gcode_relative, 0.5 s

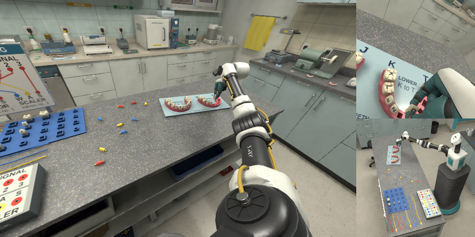R 424 -778 977, 6 6 -100, 76 -65 0, 2, tips 15 34 124, 16 58 125, 7 45 63, -10 43 56, -22 41 51. Base. Head -46 35. Camera 92 -71 1385, 51 -58 -63, -71 -70 6

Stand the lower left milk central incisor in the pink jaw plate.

G91 G1 X0.9 Y-0.7 Z-0.6 A0.0 B0.1 C0.0 S0.0
M100 (base) 0.9 0.2 0.0
